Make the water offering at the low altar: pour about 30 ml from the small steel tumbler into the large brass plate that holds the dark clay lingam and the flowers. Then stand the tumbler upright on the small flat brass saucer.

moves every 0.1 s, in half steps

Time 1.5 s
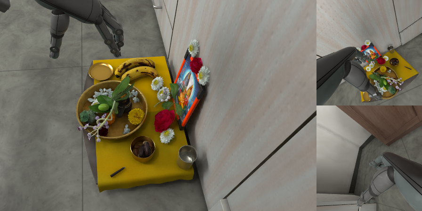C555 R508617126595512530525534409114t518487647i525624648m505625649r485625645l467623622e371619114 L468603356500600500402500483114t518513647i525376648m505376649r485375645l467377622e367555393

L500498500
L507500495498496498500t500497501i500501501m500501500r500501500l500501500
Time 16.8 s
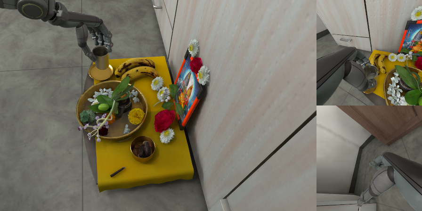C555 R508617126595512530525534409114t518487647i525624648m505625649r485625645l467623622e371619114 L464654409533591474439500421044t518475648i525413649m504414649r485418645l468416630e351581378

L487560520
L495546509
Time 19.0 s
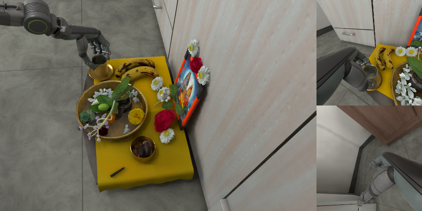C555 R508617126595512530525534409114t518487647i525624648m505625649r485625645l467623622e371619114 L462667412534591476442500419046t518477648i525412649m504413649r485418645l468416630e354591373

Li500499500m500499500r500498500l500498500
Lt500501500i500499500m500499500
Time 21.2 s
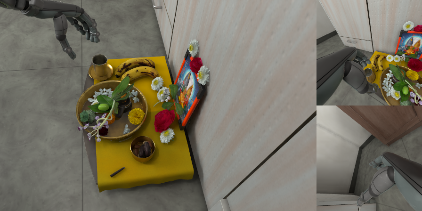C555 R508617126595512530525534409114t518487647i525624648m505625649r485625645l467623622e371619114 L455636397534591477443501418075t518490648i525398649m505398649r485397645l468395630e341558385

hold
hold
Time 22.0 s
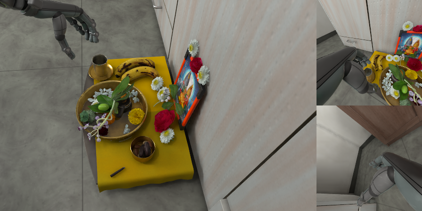C555 R508617126595512530525534409114t518487647i525624648m505625649r485625645l467623622e371619114 L454636396534591476442500418075t518490648i525398649m505398649r485397645l468395630e340557385

hold
hold
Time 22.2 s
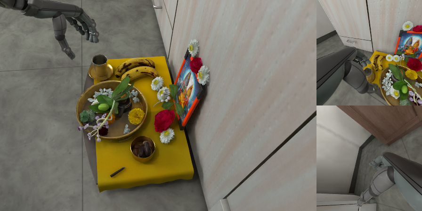C555 R508617126595512530525534409114t518487647i525624648m505625649r485625645l467623622e371619114 L454636396534591476442500418075t518490648i525398649m505398649r485397645l468395630e340557385

hold
hold
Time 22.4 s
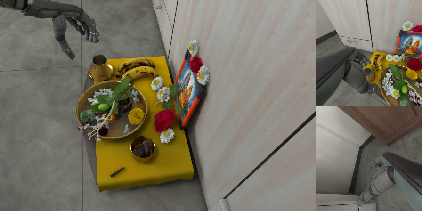C555 R508617126595512530525534409114t518487647i525624648m505625649r485625645l467623622e371619114 L454636396534591476442500418075t518490648i525398649m505398649r485397645l468395630e341557385

hold
hold
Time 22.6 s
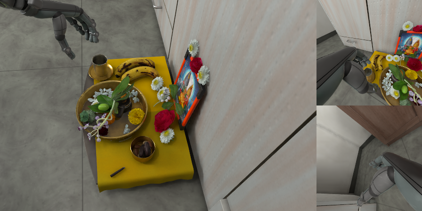C555 R508617126595512530525534409114t518487647i525624648m505625649r485625645l467623622e371619114 L454636396534591476442500418075t518490648i525398649m505398649r485397645l468395630e341557385

hold
hold
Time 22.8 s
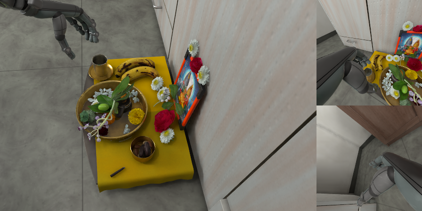C555 R508617126595512530525534409114t518487647i525624648m505625649r485625645l467623622e371619114 L454636396534591476442500418075t518490648i525398649m505398649r485397645l468395630e341557385

done
